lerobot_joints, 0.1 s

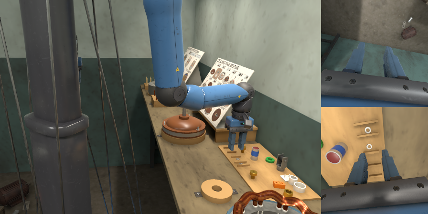R joints 29 1 90 1 -90 -71, 409 -387 55, 0 1 -100, -67 74 1, 31. L joints 45 -7 125 1 -103 -2, 347 458 217, 19 18 -97, -67 74 0, 40. Torso joints 845. Base. Camera -520 -591 515, 81 49 -32, 52 -85 2
{"right_j1.pos": 28.9, "right_j2.pos": 0.5, "right_j3.pos": 89.7, "right_j4.pos": 0.7, "right_j5.pos": -89.7, "right_j6.pos": -71.1, "right_grip.pos": 33, "left_j1.pos": 44.5, "left_j2.pos": -6.9, "left_j3.pos": 125.4, "left_j4.pos": 0.9, "left_j5.pos": -103.0, "left_j6.pos": -1.7, "left_grip.pos": 42, "t1.pos": 845.0, "forward.pos": 0.0, "left.pos": 0.0, "turn_left.pos": 0.0}

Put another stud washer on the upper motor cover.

{"right_j1.pos": 31.6, "right_j2.pos": 1.5, "right_j3.pos": 86.8, "right_j4.pos": 0.3, "right_j5.pos": -88.1, "right_j6.pos": -72.0, "right_grip.pos": 33, "left_j1.pos": 44.5, "left_j2.pos": -6.9, "left_j3.pos": 125.4, "left_j4.pos": 0.9, "left_j5.pos": -103.0, "left_j6.pos": -1.7, "left_grip.pos": 42, "t1.pos": 845.0, "forward.pos": 0.0, "left.pos": -0.2, "turn_left.pos": 0.0}
